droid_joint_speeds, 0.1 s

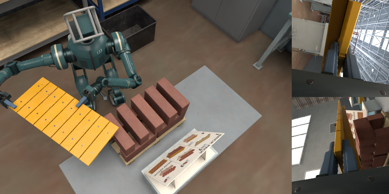R joints -42 81 71 87 -28 59 33, 445 -482 376, 75 66 0, 0 0 -100, 10. L joints 72 6 -48 98 -144 46 118, 541 -144 373, 60 -80 1, 0 1 100, 10. Torso joints 191. Base. Camera 1226 -18 1536, -47 19 -86, 32 95 4

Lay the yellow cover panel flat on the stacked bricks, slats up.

[-0.36, 1.02, -0.53, -1.18, 1.35, 0.54, -1.07, 1.00, -0.06, -0.05, 0.06, 0.05, -0.54, 0.27, 0.28, 1.00, -0.010, 0.000, 0.000, 0.00]
